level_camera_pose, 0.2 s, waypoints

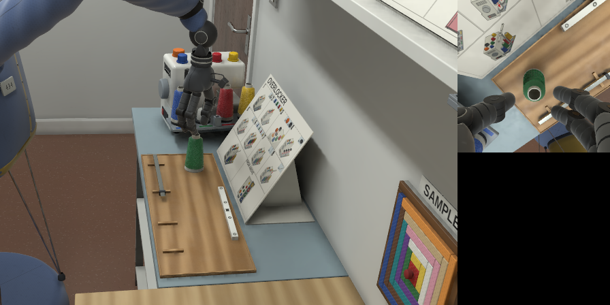R -34 751 1687, -1 100 0, -51 -1 -86, 52, tips 0 -38 176, 15 37 177, -15 37 178. Base. Camera 905, 3 45 89, 100 -8 0
R491688672499600500449499414052t500500500i500500500m500500500 B500500500

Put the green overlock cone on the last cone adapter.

R491690672499600500449499414052
